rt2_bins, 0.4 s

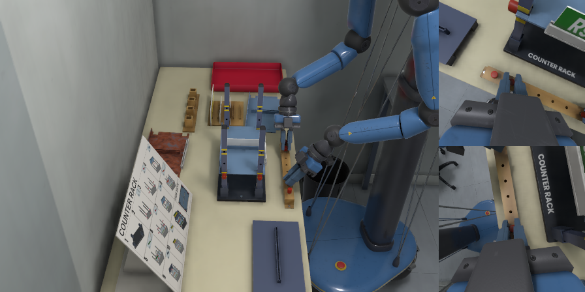R 332 -14 57, 7 49 -87, 99 -14 0, 13. L 358 171 59, 64 8 -76, 12 -99 0, 13. Base. Camera 717 1418 1246, -7 -77 -63, -100 10 0

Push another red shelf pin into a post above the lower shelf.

0 128 128 139 128 128 128 255 128 128 138 128 128 128 255 128 128 128
